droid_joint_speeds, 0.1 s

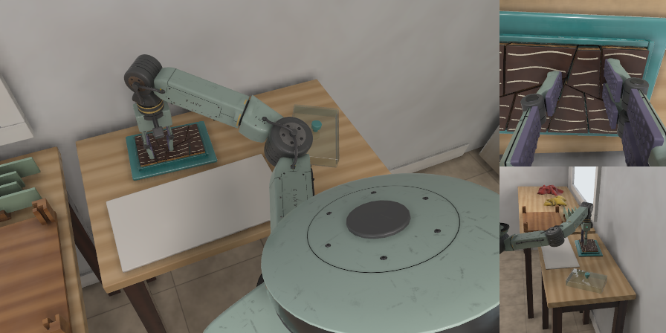R joints 42 104 -80 79 -78 102 -126, 802 -16 50, 0 0 -100, 27 96 0, 42. Torso joints 582. Base. Camera 62 224 888, 51 -37 -78, -58 -82 2

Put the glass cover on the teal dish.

[0.03, 0.09, 0.08, -0.03, 0.07, 0.10, -0.03, 0.65, 0.000, 0.000, 0.000, 0.00]
